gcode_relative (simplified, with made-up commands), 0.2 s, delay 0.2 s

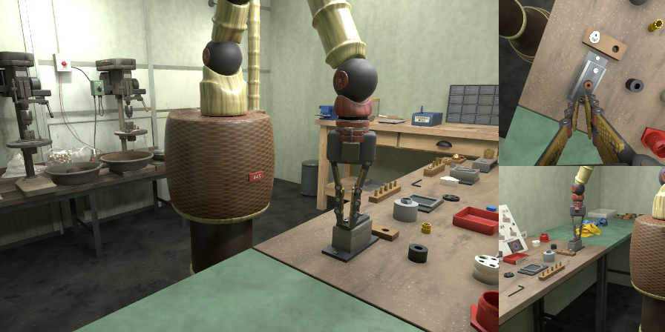R 599 -99 907, 1 0 -100, 85 53 0, 12. Base. Camera 963 -682 1174, -74 63 -23, 65 76 -1

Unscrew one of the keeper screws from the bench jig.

G91 G1 X-2.3 Y1.1 Z-0.6 A0.5 B-0.3 C-25.2 S23.5
